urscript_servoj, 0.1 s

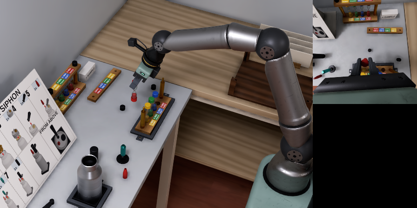R joints 3 21 -2 95 6 41 -11, 639 -35 169, 40 2 -92, 5 -100 0, 21. Torso joints 482. Camera 126 1301 1354, 23 -71 -67, -93 -37 8
servoj([0.0515, 0.3603, -0.0321, 1.6541, 0.0972, 0.7194, -0.1895])
rq_move(206)
set_torso([0.482])

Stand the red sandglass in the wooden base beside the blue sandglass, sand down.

servoj([0.1254, 0.2900, -0.0365, 1.6900, 0.1291, 0.7585, -0.2683])
rq_move(218)
